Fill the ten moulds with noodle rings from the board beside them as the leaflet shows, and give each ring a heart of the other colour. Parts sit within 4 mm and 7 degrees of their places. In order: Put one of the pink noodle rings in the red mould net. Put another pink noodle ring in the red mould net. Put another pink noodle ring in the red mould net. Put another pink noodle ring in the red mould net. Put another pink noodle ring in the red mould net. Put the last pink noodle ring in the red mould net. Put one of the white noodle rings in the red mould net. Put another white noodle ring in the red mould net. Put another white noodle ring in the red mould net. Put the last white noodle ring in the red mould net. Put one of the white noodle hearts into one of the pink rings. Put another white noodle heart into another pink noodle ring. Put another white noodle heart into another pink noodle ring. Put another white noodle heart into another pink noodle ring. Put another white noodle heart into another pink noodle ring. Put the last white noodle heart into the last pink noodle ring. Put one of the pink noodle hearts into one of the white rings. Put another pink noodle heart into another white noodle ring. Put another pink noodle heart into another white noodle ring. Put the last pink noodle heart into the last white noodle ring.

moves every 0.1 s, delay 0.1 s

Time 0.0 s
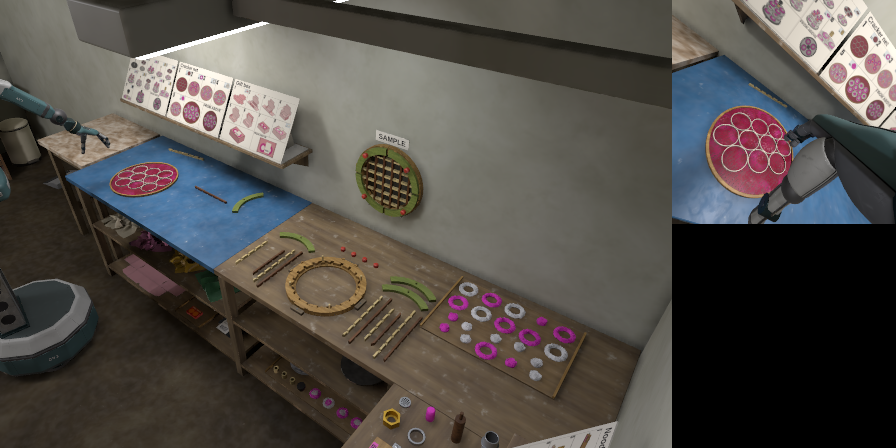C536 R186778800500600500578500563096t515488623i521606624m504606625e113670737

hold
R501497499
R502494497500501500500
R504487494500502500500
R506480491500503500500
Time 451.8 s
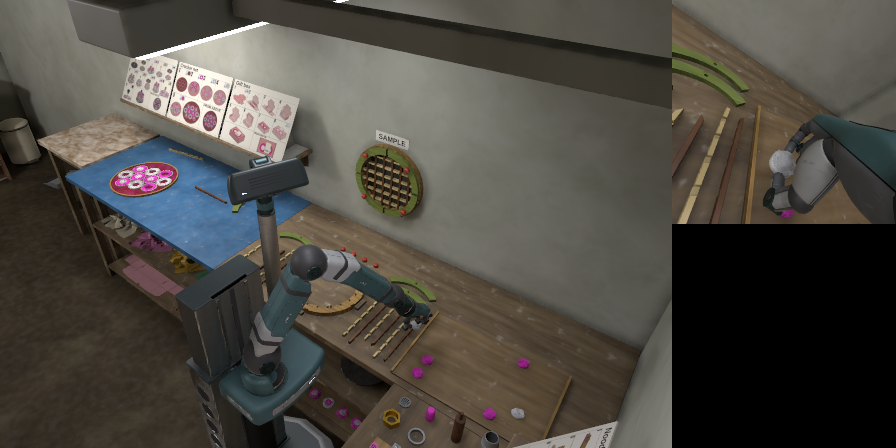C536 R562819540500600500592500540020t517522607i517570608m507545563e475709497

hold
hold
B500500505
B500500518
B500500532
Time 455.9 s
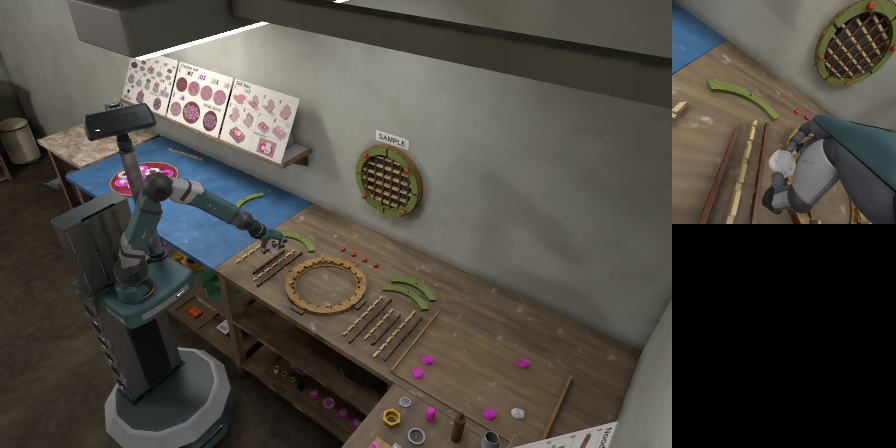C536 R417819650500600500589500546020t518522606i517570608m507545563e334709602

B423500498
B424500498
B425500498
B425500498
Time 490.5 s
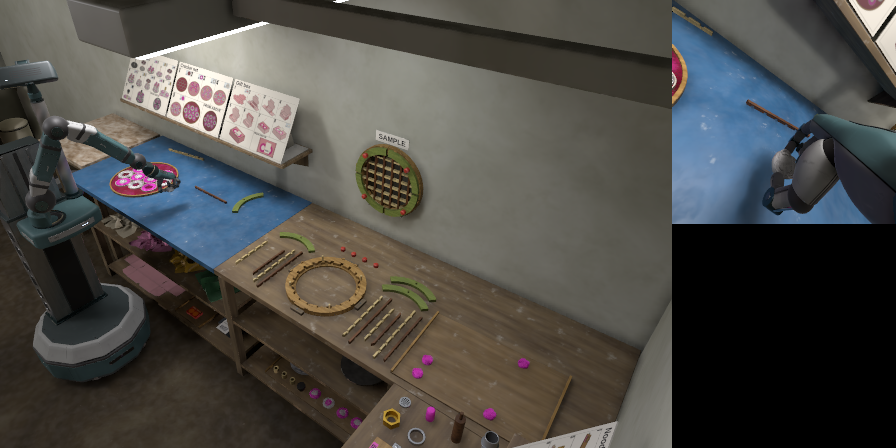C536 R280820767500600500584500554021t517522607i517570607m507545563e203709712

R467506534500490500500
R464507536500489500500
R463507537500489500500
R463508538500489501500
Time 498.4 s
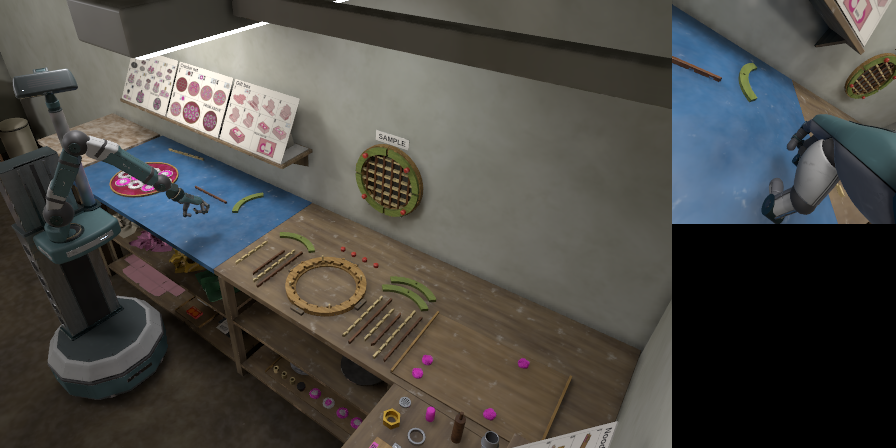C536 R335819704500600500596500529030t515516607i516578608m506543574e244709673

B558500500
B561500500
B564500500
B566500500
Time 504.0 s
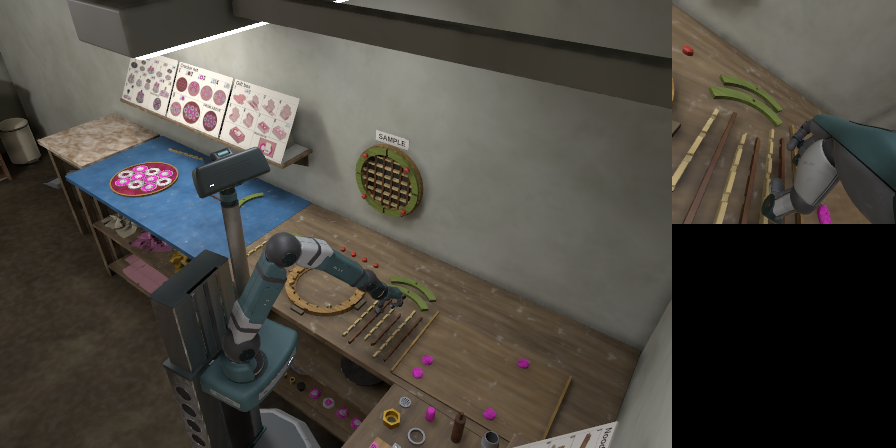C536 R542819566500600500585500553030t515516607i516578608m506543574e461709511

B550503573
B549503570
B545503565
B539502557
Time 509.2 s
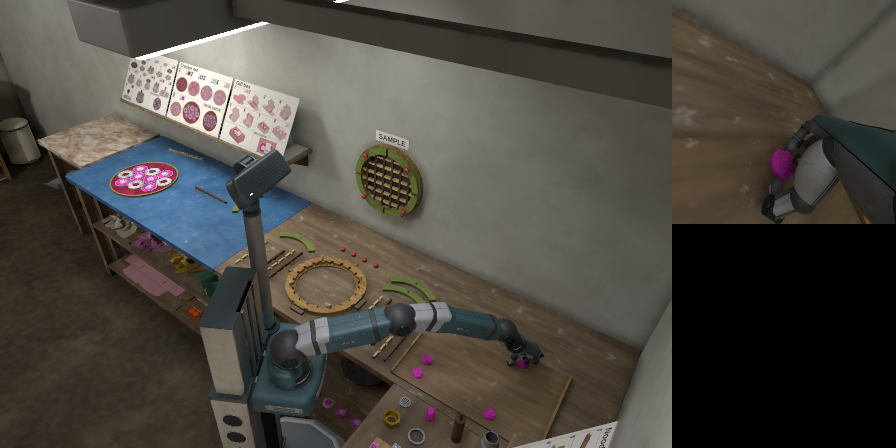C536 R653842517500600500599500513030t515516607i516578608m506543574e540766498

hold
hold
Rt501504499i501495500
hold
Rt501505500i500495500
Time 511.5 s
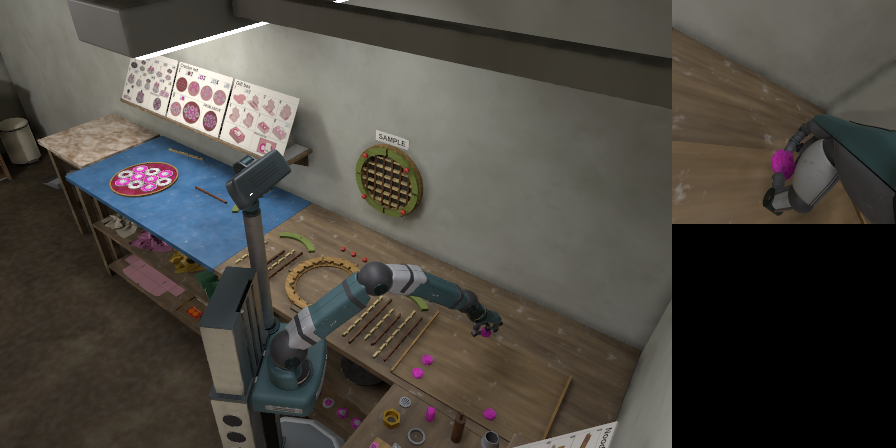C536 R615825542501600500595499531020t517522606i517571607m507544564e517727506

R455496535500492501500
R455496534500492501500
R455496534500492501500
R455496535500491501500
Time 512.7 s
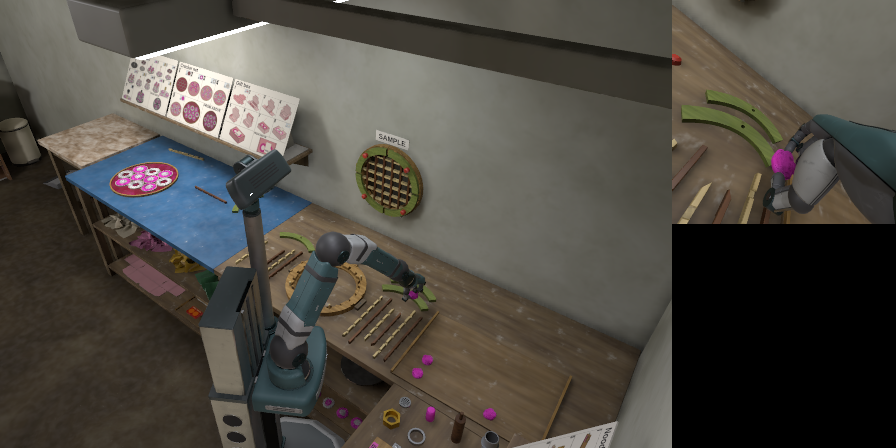C536 R559820581500600500575500566020t517522606i517571607m507544563e488710515

R467497526500492500500
R475498520500494501500
R483498513500496501500
R489499508
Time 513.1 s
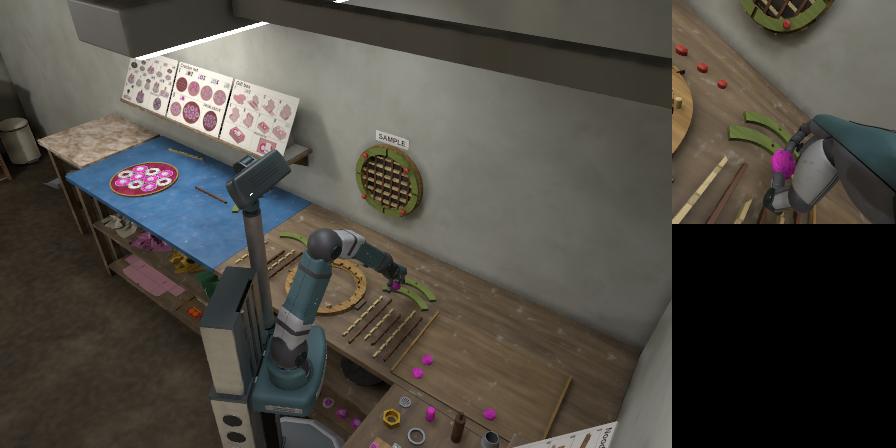C536 R546819590500600500567500574020t517522606i517571607m507544563e484709516

hold
hold
hold
hold
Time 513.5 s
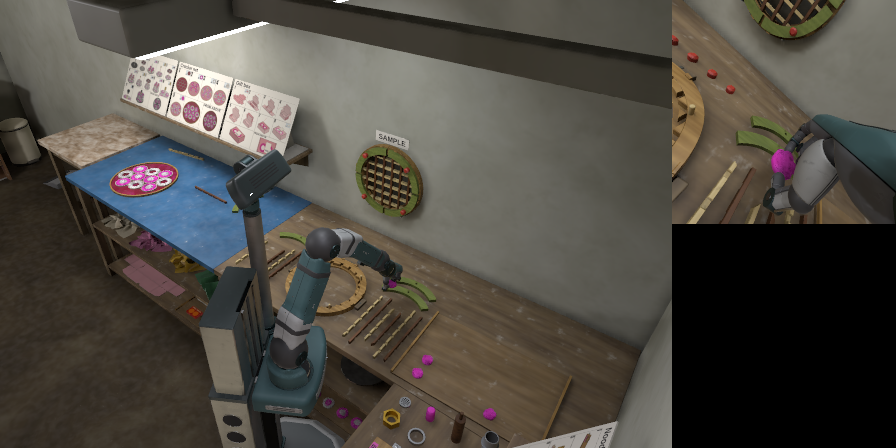C536 R545819591500600500566500575020t517522606i517571607m507544563e484709517

B498500497
B490500488
B478500477
B466501470
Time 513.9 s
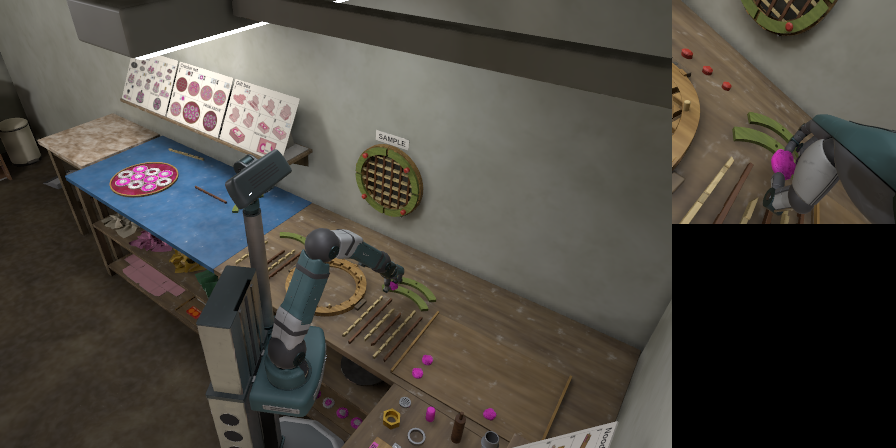C536 R546819586499600500570501571020t517522606i517571607m507544563e481709515

R499499500 B455501464
B447501455
R500499499 B442501447
B437502439
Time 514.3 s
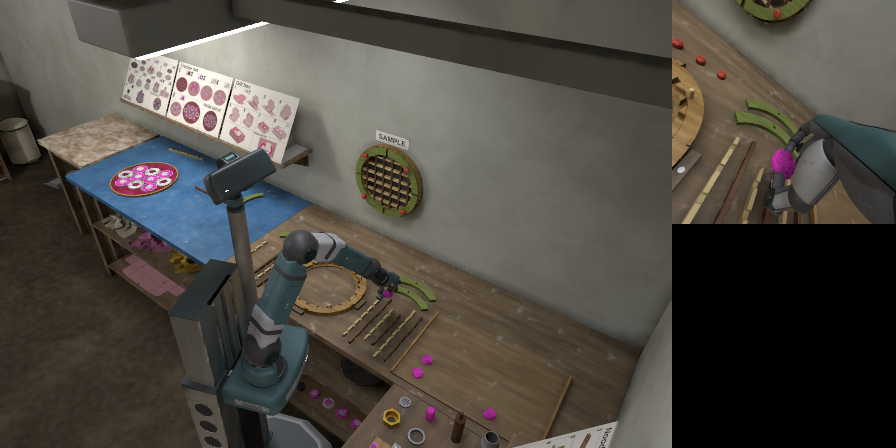C536 R538819574500600500580500560020t517522606i517571607m507544563e463709514

B435502434
B436503434
B439502435
B443502441
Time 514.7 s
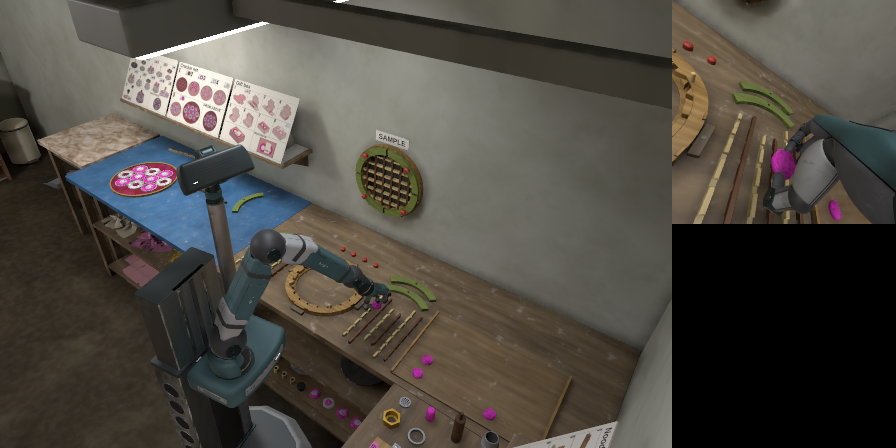C536 R524819559500600500591500540020t517522606i517571607m507544563e440709516

B450501447
B459501455
B469500465
B480500478
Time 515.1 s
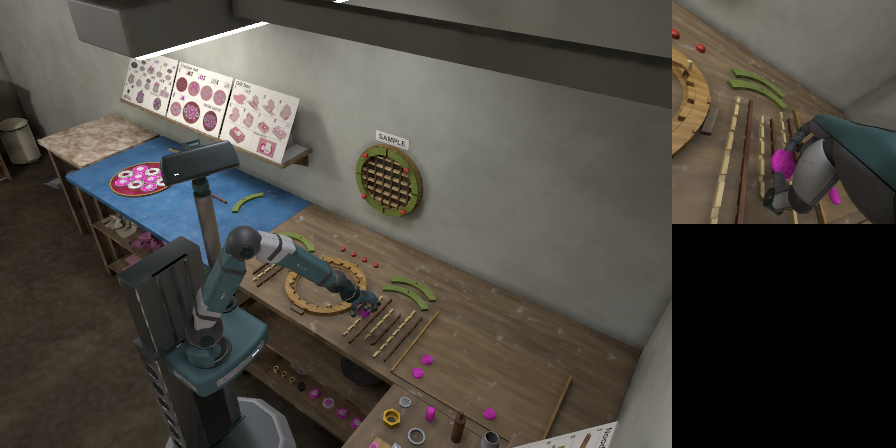C536 R516819552500600500595500530020t517522606i517571607m507544563e426709519

R500500501 B492500490
hold
hold
hold
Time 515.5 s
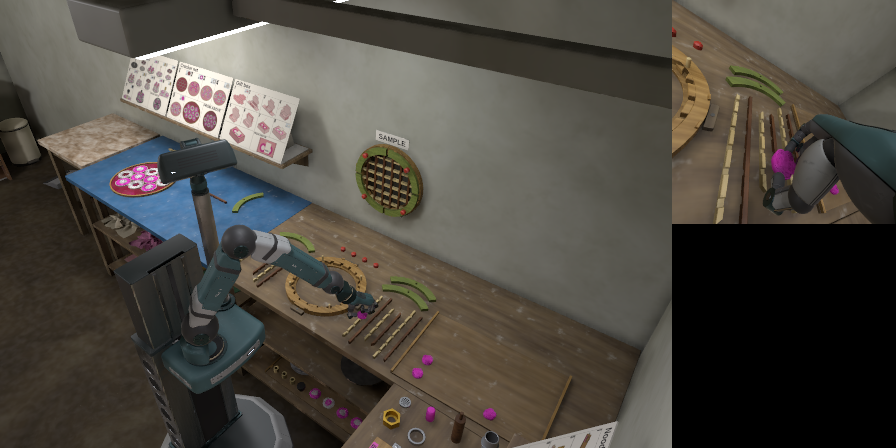C536 R515819551500600500596500528020t517522606i517571607m507544563e424709520

Rt501505498m500501499
R500500500
hold
hold
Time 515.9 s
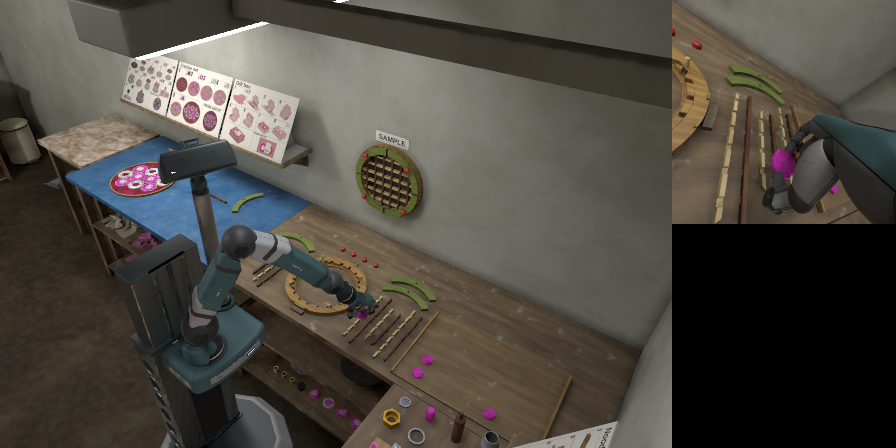C536 R515819551500600500596500528021t517522606i517571607m507545562e424709520

hold
B498500500
B495500500
B491500501
B488500501
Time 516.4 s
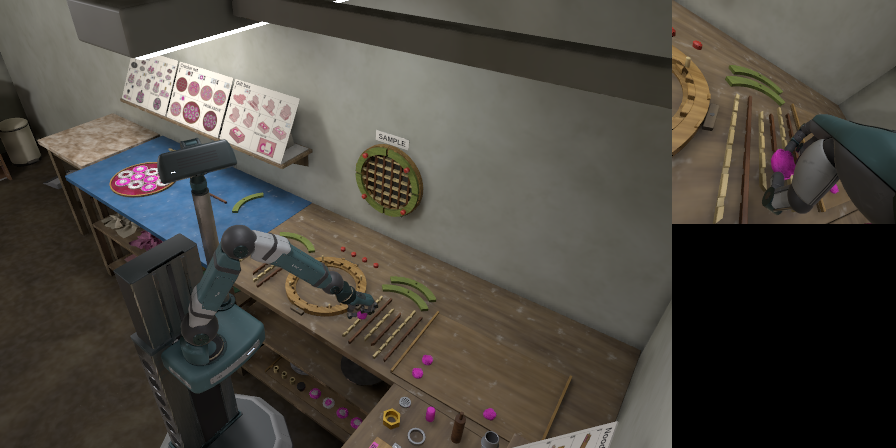C536 R514819552500600500596500528021t517522606i517571607m507545562e423709521

B484500501
B481500501
B477500502
B473500502
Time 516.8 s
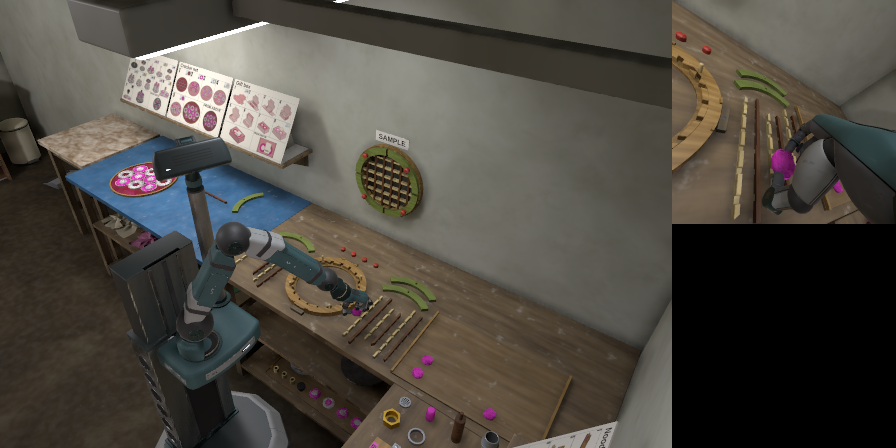C536 R508819557500600500596500528021t517522606i517571607m507545562e416709526

B470500501
B467500501
B464500502
B461500502
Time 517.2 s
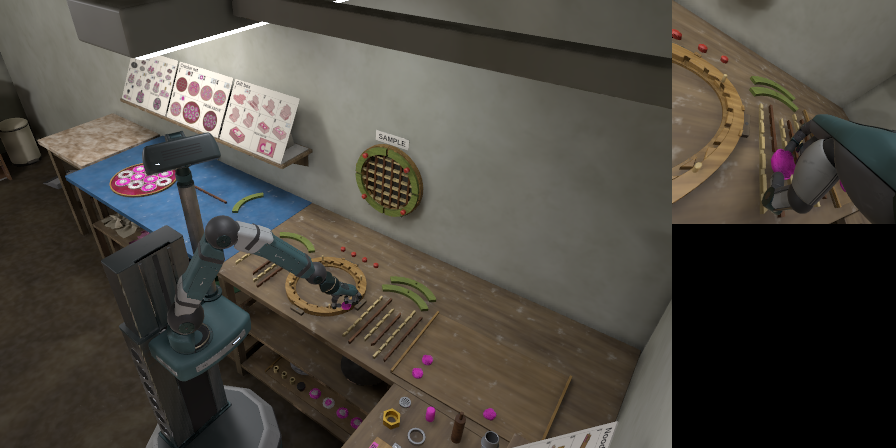C536 R497819567500600500596500529021t517522606i517571607m507545562e405709535

B458500501
B454500501
B451500501
B449500501
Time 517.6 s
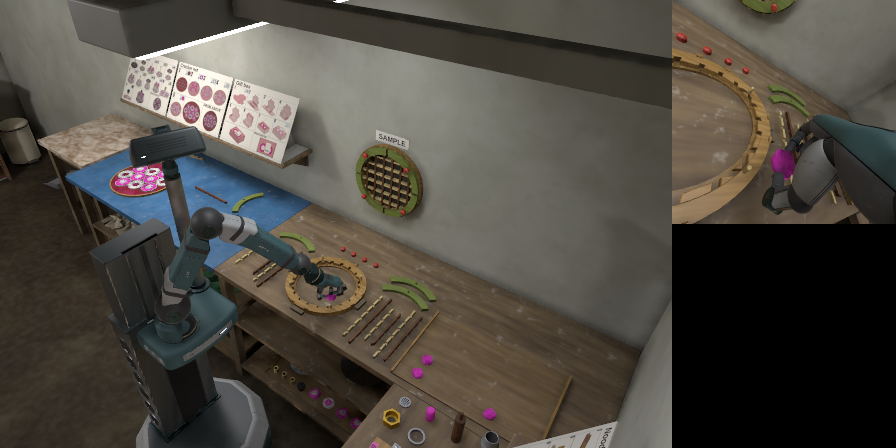C536 R483819578500600500596500529021t517522606i517571607m507545562e390709548

B446500501
B444500501
B441500501
B439500501
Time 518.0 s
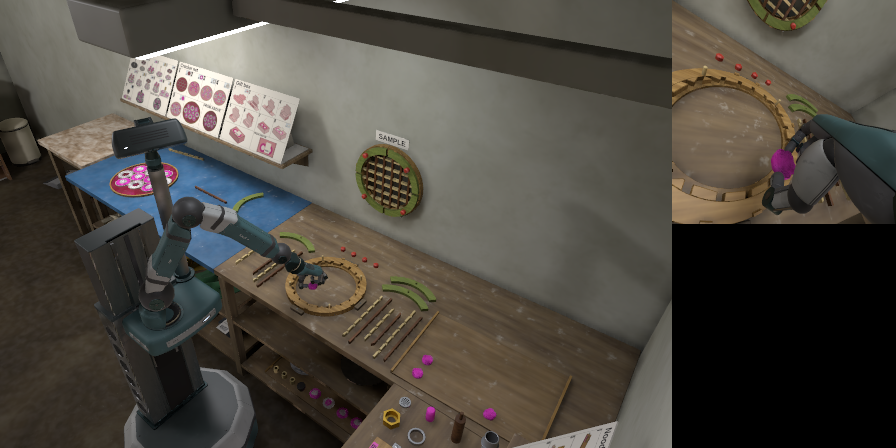C536 R465819593500600500596500529021t517522606i517571607m507545562e371709563

B437500501
B435500502
B433500502
B431500502
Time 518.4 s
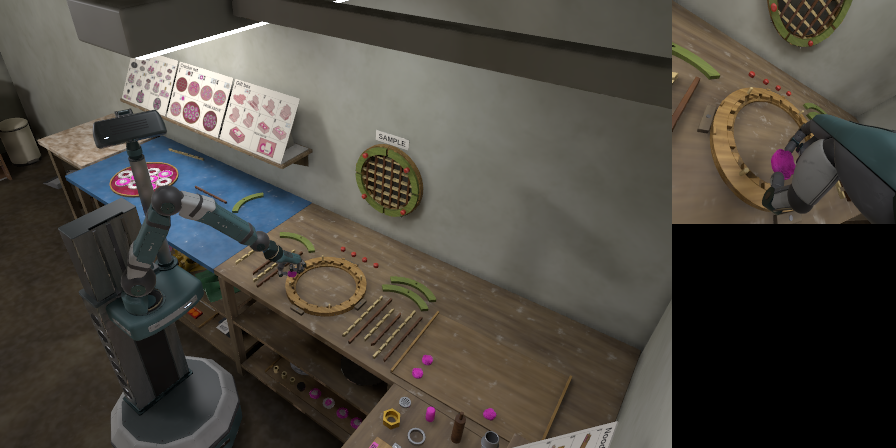C536 R443819611500600500596500529021t517522606i517571607m507545562e349709581

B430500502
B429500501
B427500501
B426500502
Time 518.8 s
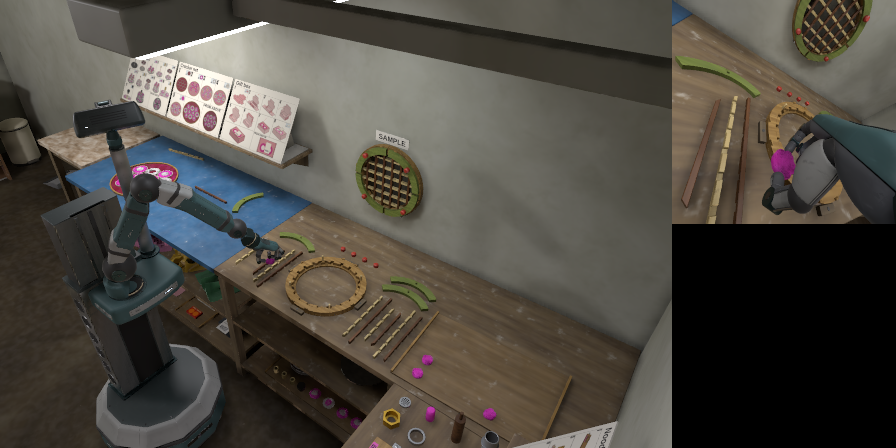C536 R419819630500600500595500530021t517522606i517571607m507545562e325709600

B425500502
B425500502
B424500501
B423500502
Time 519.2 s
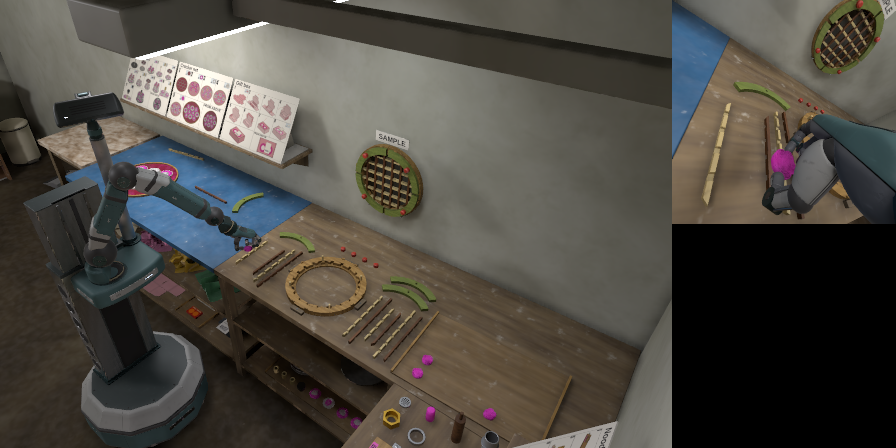C536 R393819651500600500595500530016t518525605i518567606m507545562e299709621

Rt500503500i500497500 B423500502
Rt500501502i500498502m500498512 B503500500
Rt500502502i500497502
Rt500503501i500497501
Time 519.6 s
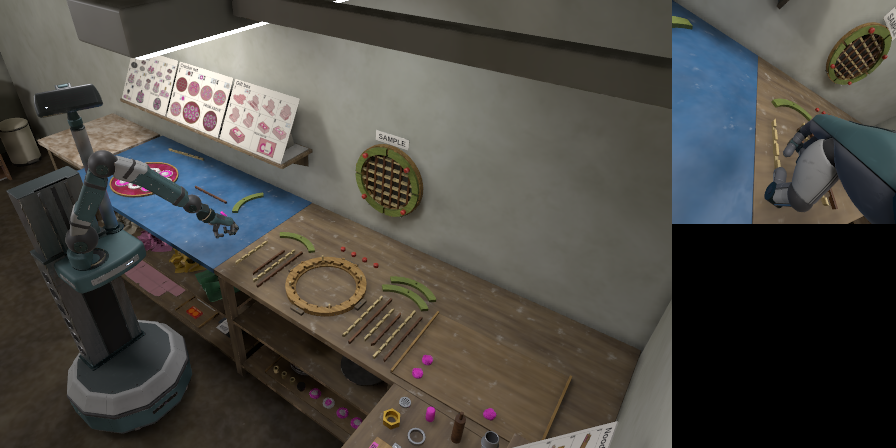C536 R371813670503600497595498531010t518528606i518563607m507543568e291710629

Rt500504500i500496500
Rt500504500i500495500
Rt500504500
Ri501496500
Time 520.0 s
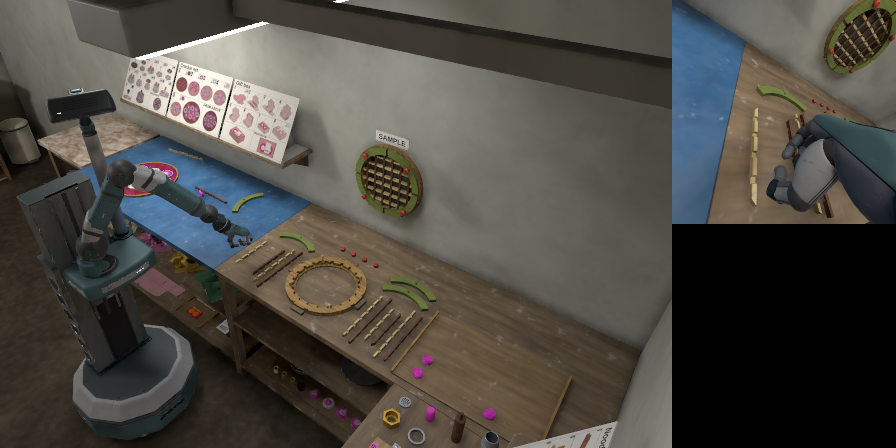C536 R390821653497600502595502530003t518533606i518558608m507543574e294709625

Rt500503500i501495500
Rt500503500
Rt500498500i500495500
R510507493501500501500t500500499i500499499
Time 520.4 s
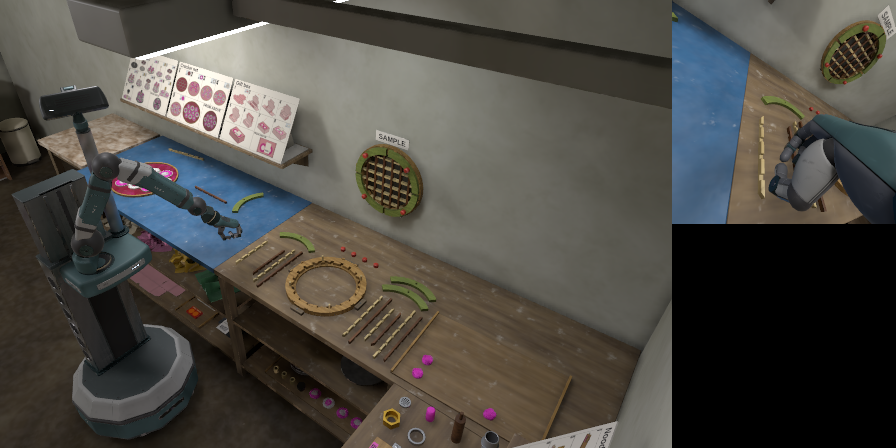C536 R381817660501600499595499531000t518536607i519554608m507543574e293709626

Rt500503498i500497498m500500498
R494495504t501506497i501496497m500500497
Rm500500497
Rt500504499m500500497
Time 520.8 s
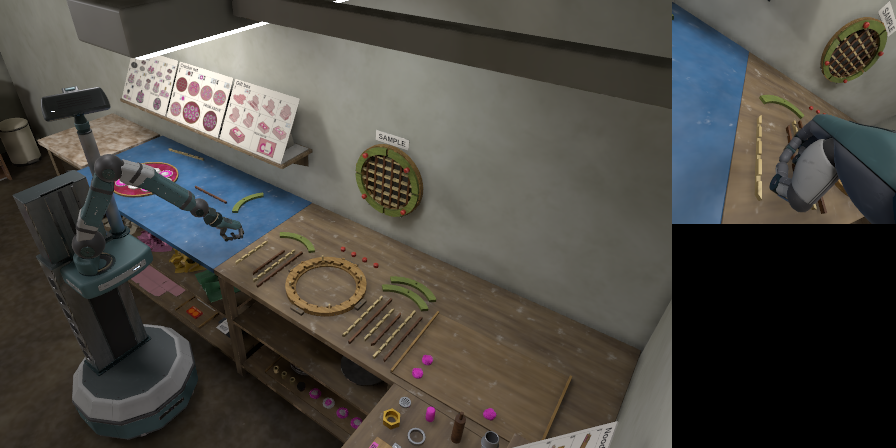C536 R383818659500600500595500531000t518538604i520550606m507543571e292709626

Ri500497499
R500496500t500500501i500502501
R501492500500500501500t499490503i498514503m500500502
R497484503t498481503i497520502m500499503
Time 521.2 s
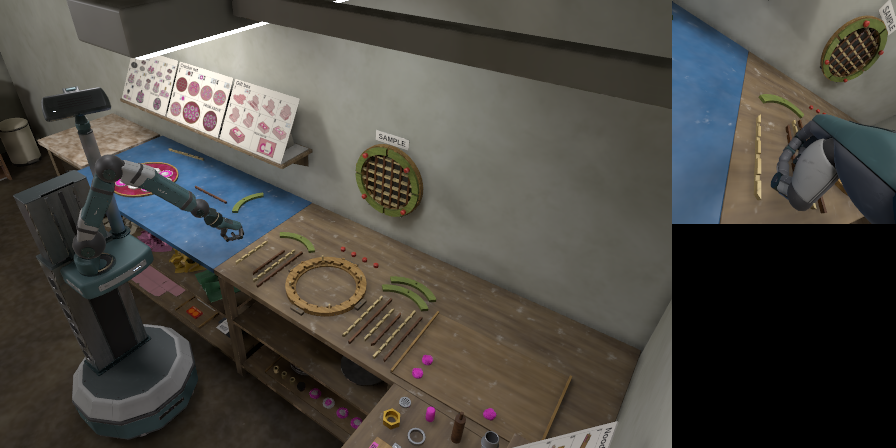C536 R383817659500600500595500531000t518538605i519551606m507543570e291709625

R493476508500498500500t498481502i497523501
R485474516500495500500i498517499m499501503
R476478526500493500500t499492500
R470485534500491500500t499496499
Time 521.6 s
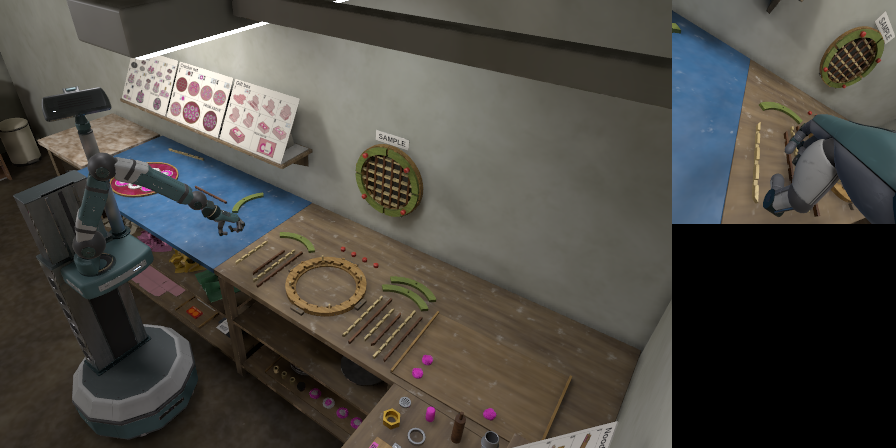C536 R377807666500600500593500537027t516518608i516577607m506543574e283705624

R466490538500490501500
R465494540500489501500t501499499
R464498541500489500500
R464499541500488500500t501500500
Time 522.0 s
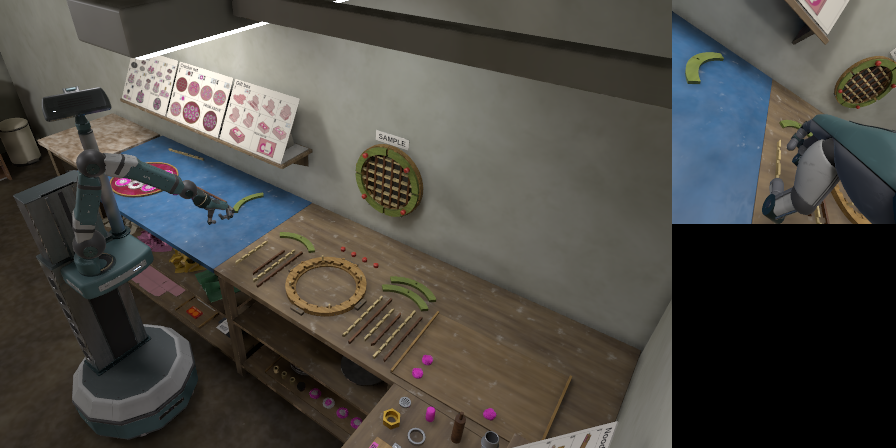C536 R364804679500600500587500550030t516516607i516578607m506544574e275703626

R464500542500488501500
R463500542501488501500
R463500542501488500500
R464500540501489500500
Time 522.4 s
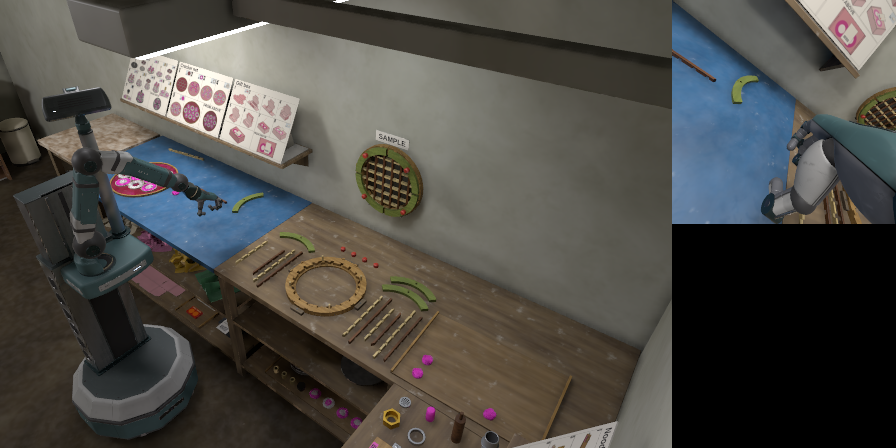C536 R349804695500600499577500564030t516516607i516578607m506544574e271702628

R466500538500489501500
R470501534500491501500
R475501528501493500500
R481500520501495500500
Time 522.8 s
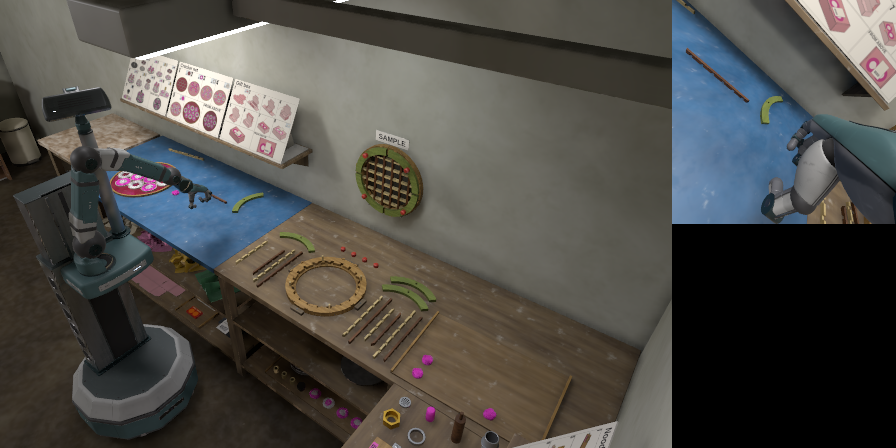C536 R335804711500600500565500576030t516516607i516578607m506544574e270703631

R487499513500496500500
R493500508
hold
hold
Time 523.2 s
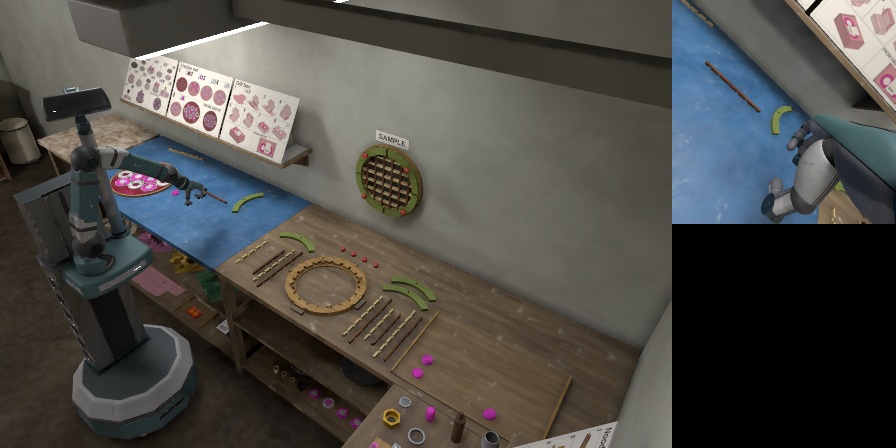C536 R331804714500600500563500578030t516516607i516578607m506544574e270703632

hold
hold
B496500501
B489500501
B482500500
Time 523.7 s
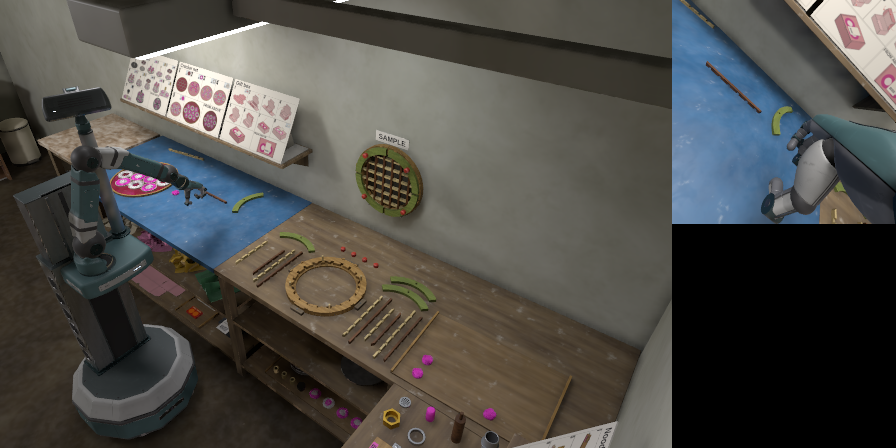C536 R330804715500600500562500578030t516516607i516578607m506544574e268703633

B476500499
B469500499
B463500499
B457500499
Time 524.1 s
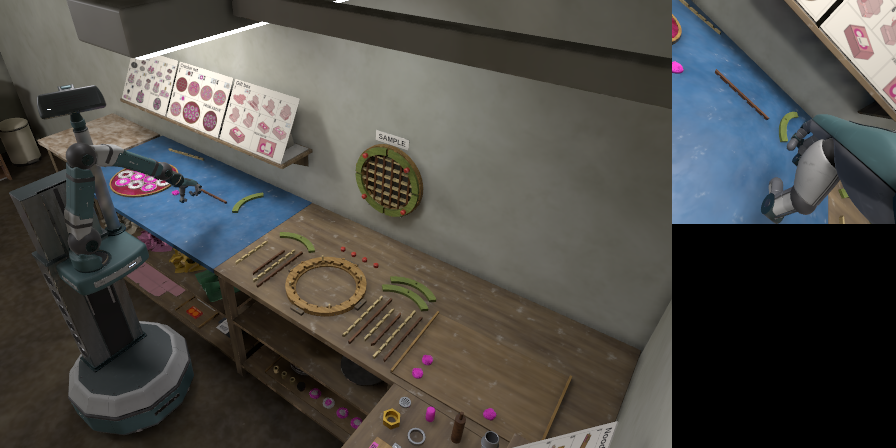C536 R321804722500600500562500578030t516516607i516578607m506544574e258703641

B452500500
B447500500
B443500501
B438500501
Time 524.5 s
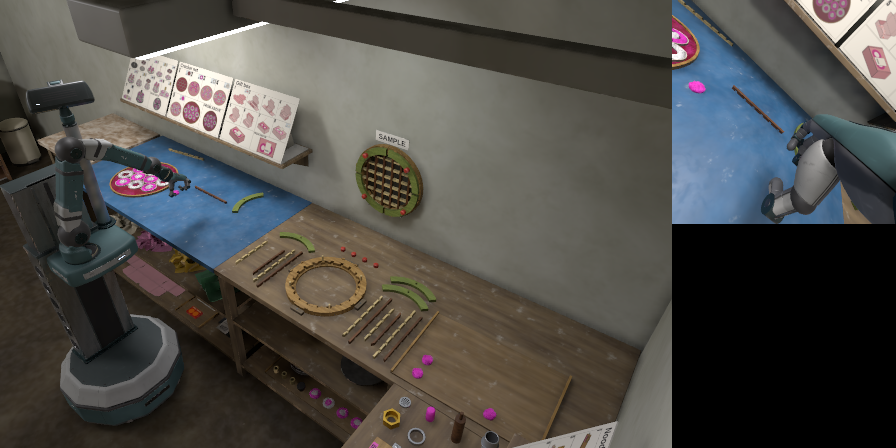C536 R301804738500600500562500578030t516516607i516578607m506544574e240703655

B435500501
B432500502
B430500502
B428500502
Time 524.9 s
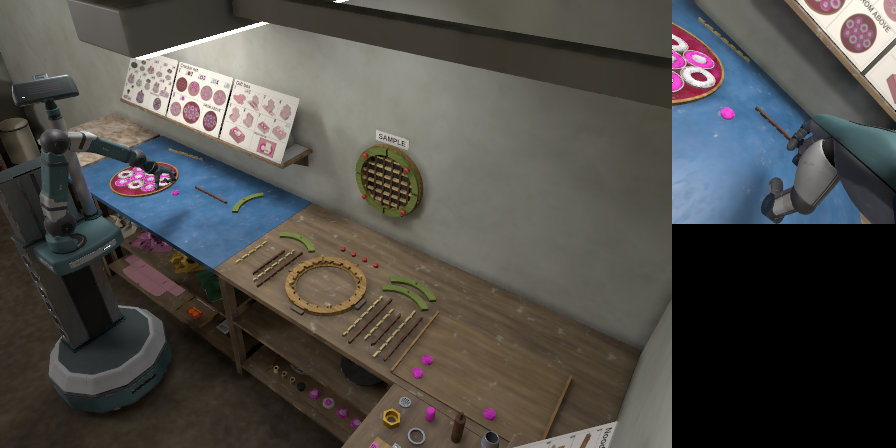C536 R277804756500600500562500579030t516516607i516578607m506544574e217703673

B428500502
B427500502
B427500502
B428500502
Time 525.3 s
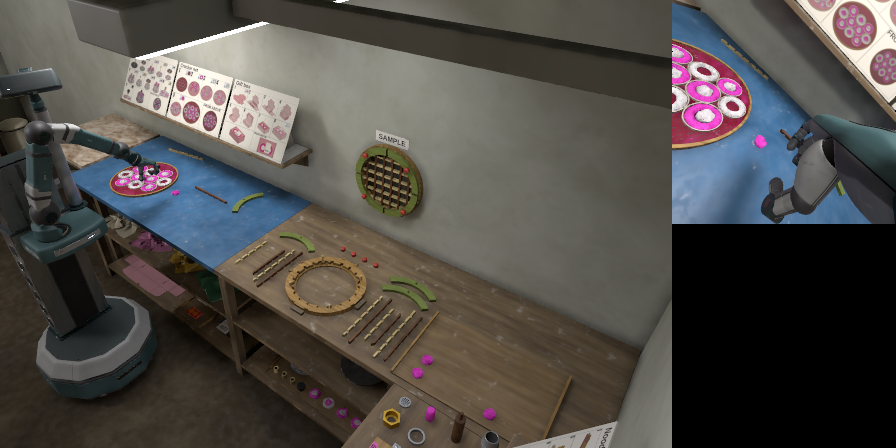C536 R251804775500600500561500579030t516516607i516578607m506544574e191703692

B430500502
B432500502
B434500501
B438500501
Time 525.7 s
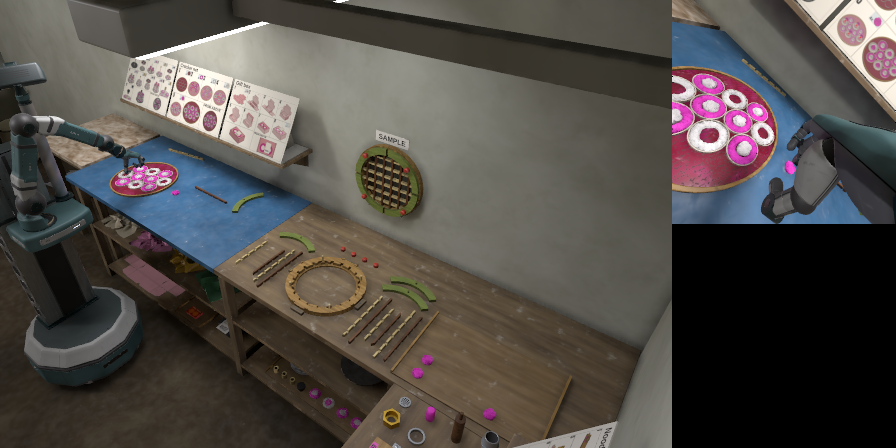C536 R230804792500600500561500579030t516516607i516578607m506544574e167703710

B442500501
B446500502
B452500501
B457500501
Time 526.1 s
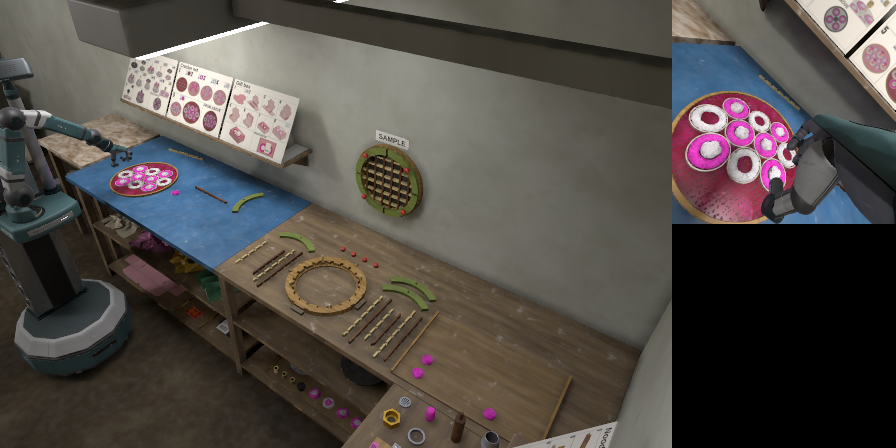C536 R210804807500600500561500579030t516516607i516578607m506544574e148703724

B463500501
B469500501
B475500501
B481500500
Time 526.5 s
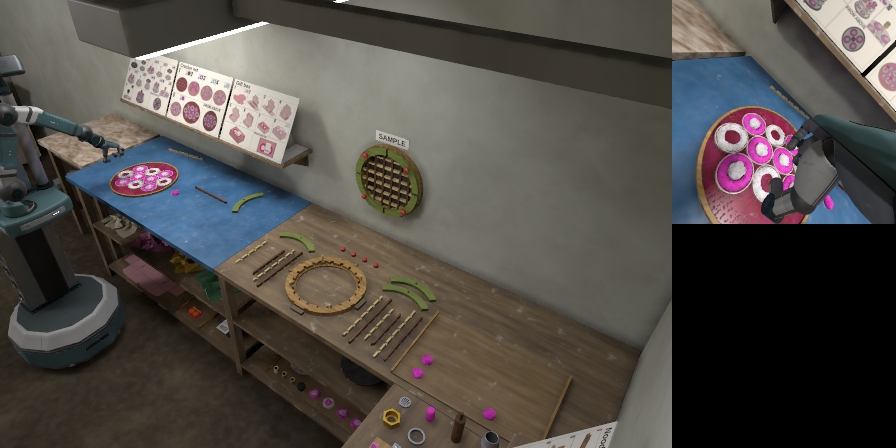C536 R197804816500600500561500580030t516516607i516578607m506544574e137703733

B488500500
hold
hold
hold
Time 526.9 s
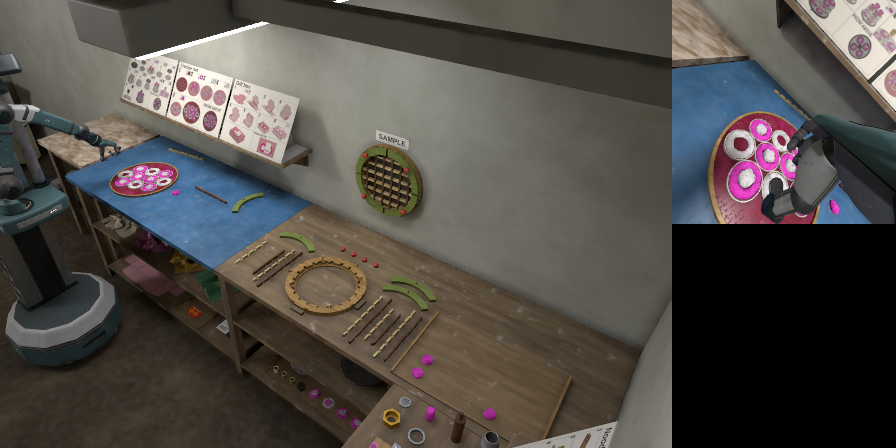C536 R194804818500600500561500580030t516516607i516578607m506544574e135703734

hold
R505501498500501500500
R512504496500503500500
R522507493500505500500
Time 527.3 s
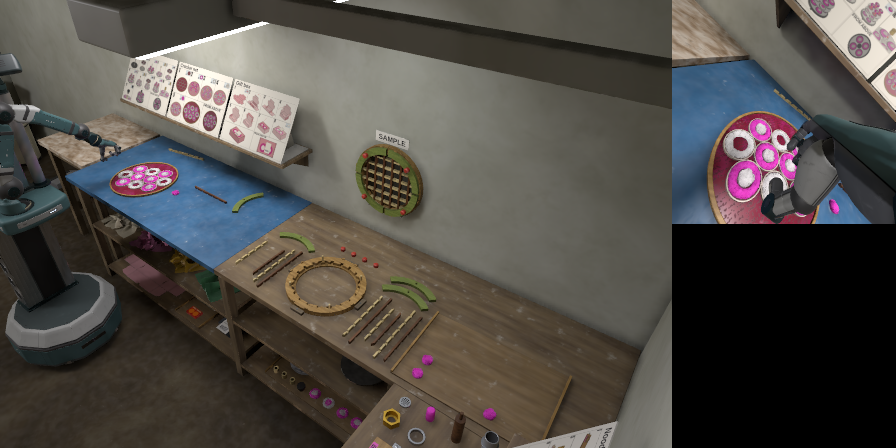C536 R195804818500600500562500579030t516516607i516578607m506544574e136703735

R531509490500506500500
R541512487500508499500
R548514485501509499500
R551515483500510500500
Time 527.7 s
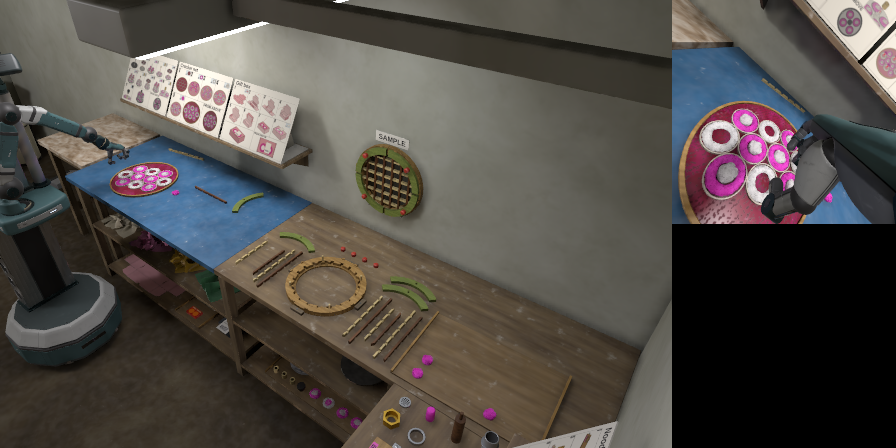C536 R210809814500600500569500572030t516516607i516578607m506544574e144706739

R552515482500510500500
R553515482500509499500
R554515482500509499500
R553516482500508499500
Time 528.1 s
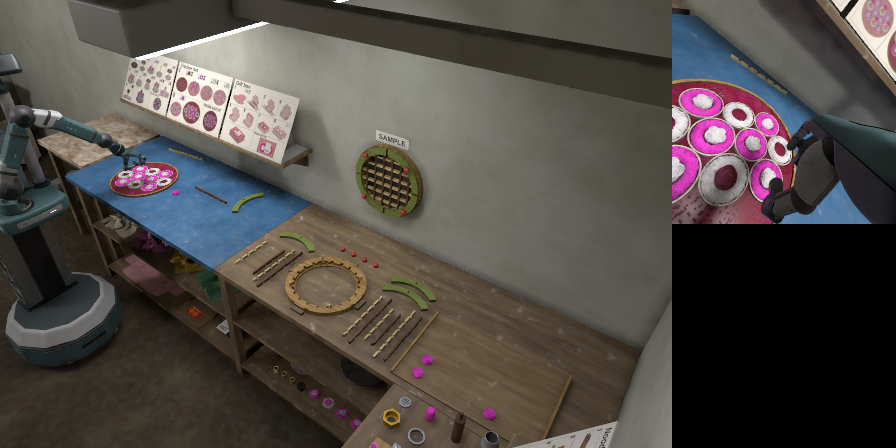C536 R235816807499600500580501560030t516516607i516578607m506544574e157713743

R553516482500508499500
R552516482500508499500
R552517482500507499500
R550518483500507499500
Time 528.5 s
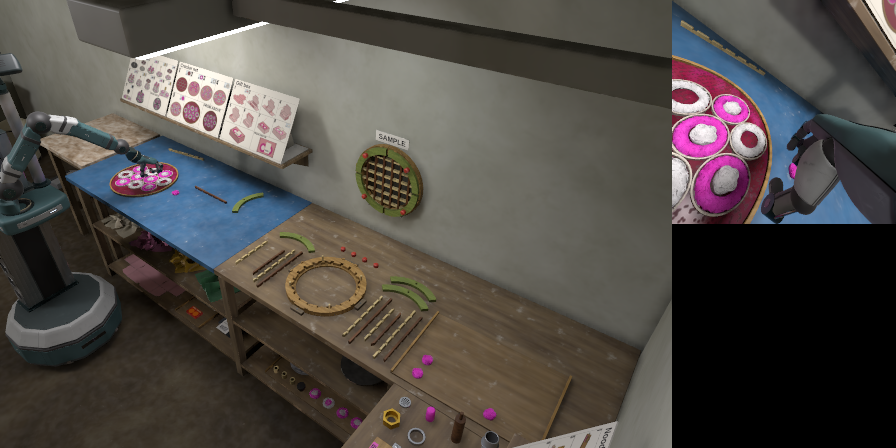C536 R254822801499600500586501552030t516516607i516578607m506544574e171723745

R546519484500506499500
R538518487500505499500
R528517490500503499500
R518515493500502499500
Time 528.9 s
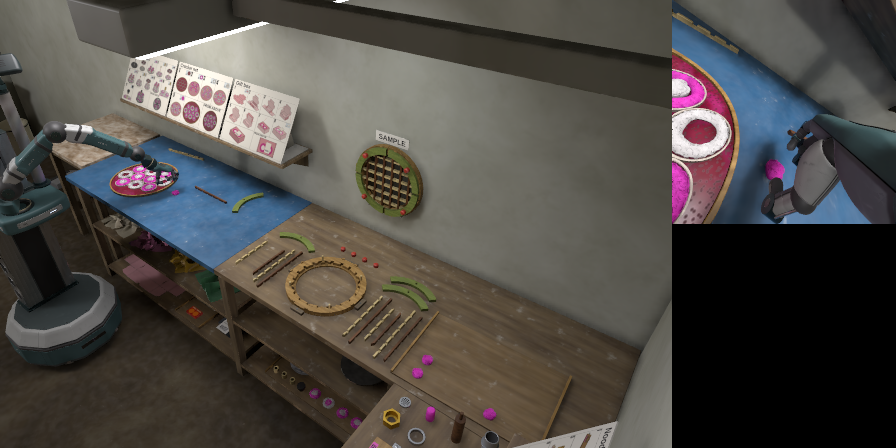C536 R272830796499600500589501545030t516516607i516578607m506544574e182734746

R509511496
R503506498
hold
hold
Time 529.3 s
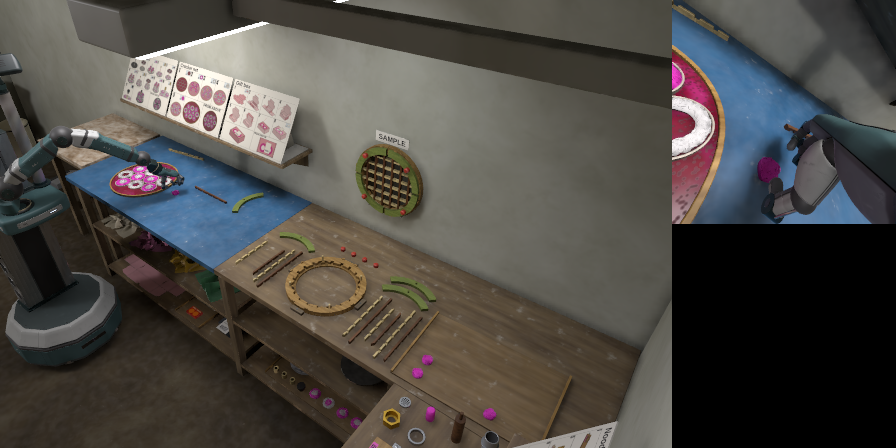C536 R276835795500600500590500544030t516516607i516578607m506544574e184736746

hold
R501506500
R501512501
R501517501
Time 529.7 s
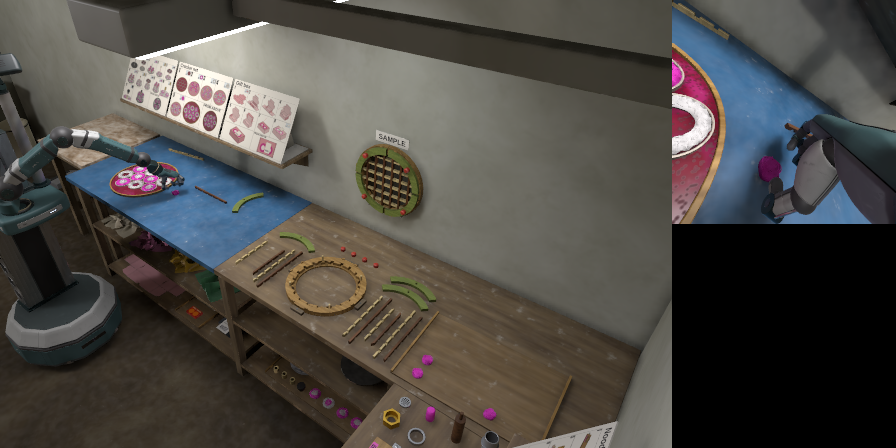C536 R276838795500600500590500544030t516516607i516578607m506544574e184738747

R500516501
R500514500
R500511500
R500507500
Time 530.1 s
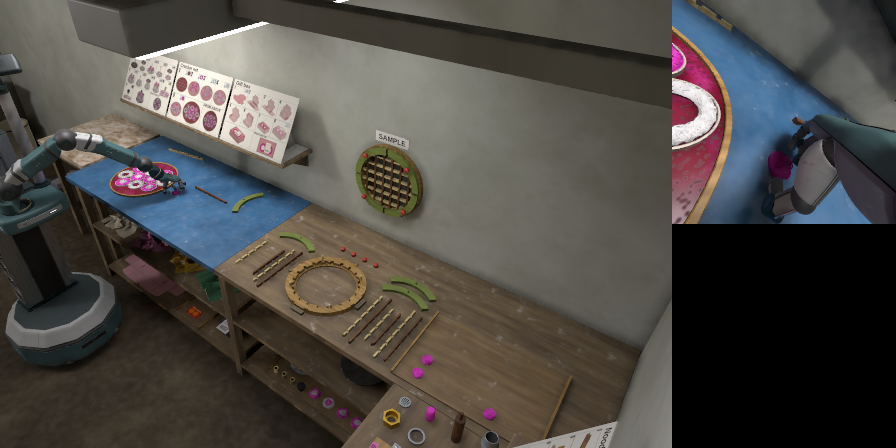C536 R276844795500600500590500544030t516516607i516578607m506544574e186741748

R500504500
hold
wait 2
Rt500505499i500495500
hold
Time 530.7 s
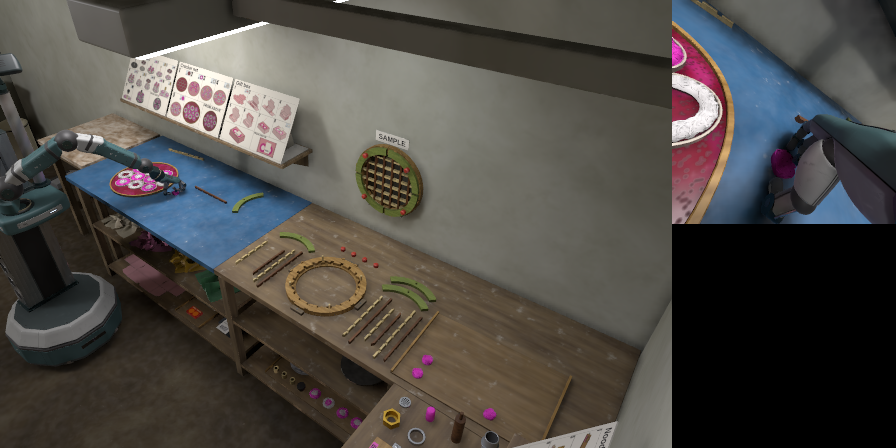C536 R276844795500600500590500544029t516517607i516577607m506544574e187742748

hold
Rt501503500i501495500
Ri501495500
Rt500499500i500499500
